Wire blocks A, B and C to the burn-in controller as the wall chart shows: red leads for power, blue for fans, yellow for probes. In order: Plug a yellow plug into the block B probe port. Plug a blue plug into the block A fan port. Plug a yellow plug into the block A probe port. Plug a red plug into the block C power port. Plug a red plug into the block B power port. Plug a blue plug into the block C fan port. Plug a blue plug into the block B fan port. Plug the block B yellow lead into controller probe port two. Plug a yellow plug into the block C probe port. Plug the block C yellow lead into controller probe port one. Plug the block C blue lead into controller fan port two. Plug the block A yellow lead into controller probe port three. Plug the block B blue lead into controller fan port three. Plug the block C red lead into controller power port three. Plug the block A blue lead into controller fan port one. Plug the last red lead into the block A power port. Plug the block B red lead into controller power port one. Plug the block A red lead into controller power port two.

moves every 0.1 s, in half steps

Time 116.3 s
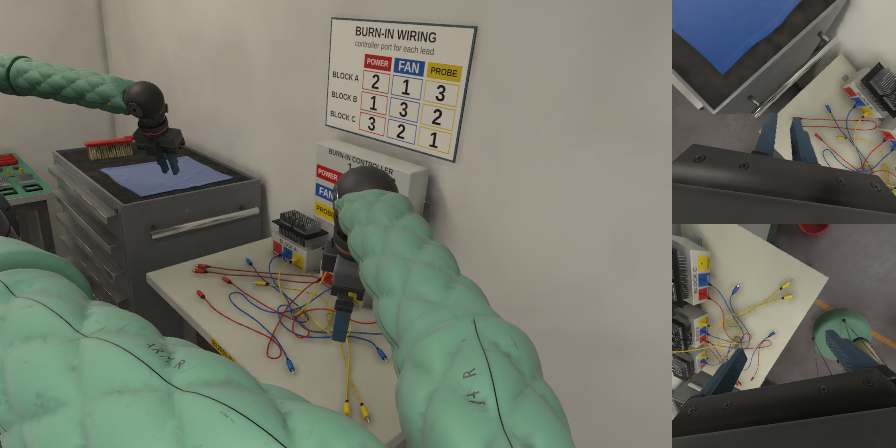C523 R512609417497597526486525404110e520557277 L398602562509591541597500477020e269544565

R539496491487488473500e516484524
R537494491488488475500e513484521
R537492491490490476500e510480518
R535490490490492476500
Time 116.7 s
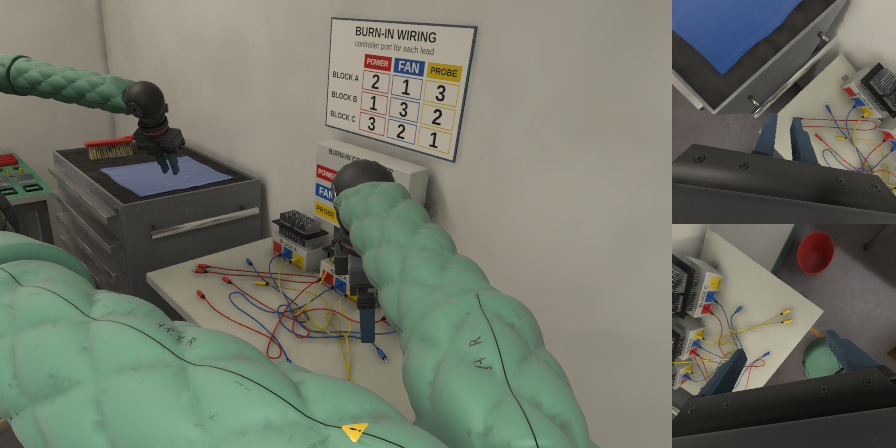C523 R521608415514597518499518402110e522553279 L398602562509591541597500477020e269544565

R534488491490492479500
R530488492488492480500e512482517
R527488493490494482500e510480518
R524486493491494483500e509486517
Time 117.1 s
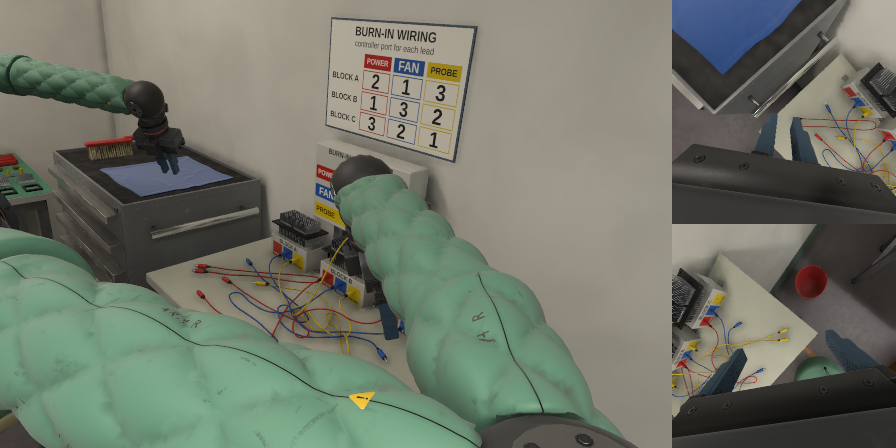C523 R527606414527596512507510401110e523550282 L398602562510591541597500477020e269544565

R524488493493496485500e507488513
R520488494494496486500e507490515
R517488494494496489500e506486514
R514488494496496490500
